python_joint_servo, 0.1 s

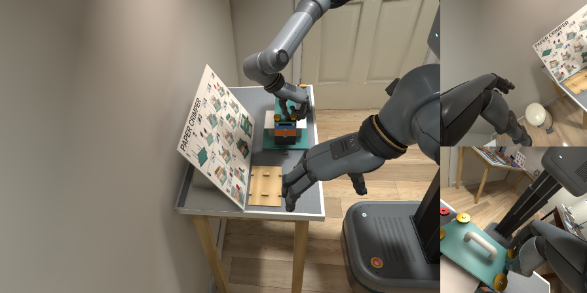R joints 77 31 -80 77 116 -97 -119, 496 -43 943, 0 0 -100, -100 1 0, 18, tips 17 28 123, 25 63 125, 6 62 125, -13 40 66. L joints -25 88 38 105 -92 67 -172, 479 427 1158, 0 0 -100, -100 -1 0, 96, tips 17 13 122, 29 -106 123, 6 -107 125, -18 -107 121. Torso joints 728. Base. Camera 564 774 1609, 17 -70 -69, -99 -10 -14
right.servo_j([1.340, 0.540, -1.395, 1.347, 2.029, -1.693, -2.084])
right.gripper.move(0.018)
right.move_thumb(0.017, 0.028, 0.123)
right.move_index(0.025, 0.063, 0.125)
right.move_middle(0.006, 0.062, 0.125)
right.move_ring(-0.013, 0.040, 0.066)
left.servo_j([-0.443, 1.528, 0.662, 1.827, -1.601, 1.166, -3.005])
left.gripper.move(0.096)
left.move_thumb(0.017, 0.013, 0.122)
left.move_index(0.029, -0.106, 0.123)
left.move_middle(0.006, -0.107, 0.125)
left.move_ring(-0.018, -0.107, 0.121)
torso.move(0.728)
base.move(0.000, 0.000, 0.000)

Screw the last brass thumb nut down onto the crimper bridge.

right.servo_j([1.340, 0.541, -1.394, 1.349, 2.029, -1.693, -2.083])
right.gripper.move(0.002)
right.move_thumb(0.018, 0.040, 0.120)
right.move_index(0.025, 0.057, 0.123)
right.move_middle(0.006, 0.056, 0.122)
right.move_ring(-0.013, 0.040, 0.064)
left.servo_j([-0.444, 1.526, 0.664, 1.828, -1.602, 1.168, -3.006])
